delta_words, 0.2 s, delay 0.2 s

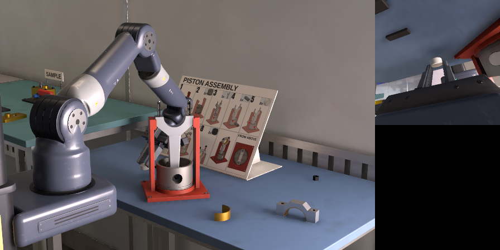R -136 578 1791, -50 71 -50, 71 0 -70, 27. Base. Camera 624, 0 25 97, 100 0 0

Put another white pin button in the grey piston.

R left 16 up 88 near 40 tipnear 4 ccw 5 tipright 2 close 26 B500500500
